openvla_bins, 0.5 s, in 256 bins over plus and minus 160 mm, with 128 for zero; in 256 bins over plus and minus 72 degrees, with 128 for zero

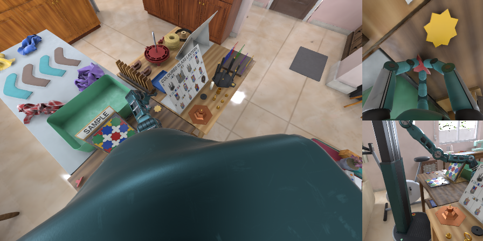R -258 -101 917, 0 40 91, -16 90 -40, 15, tips 0 -18 152, 10 6 152, -15 9 151. Base. Camera 820, 0 -41 -91

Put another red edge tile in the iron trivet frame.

126 132 99 135 137 160 0 128 128 128 128 128 128 128 129 129 128 128 128
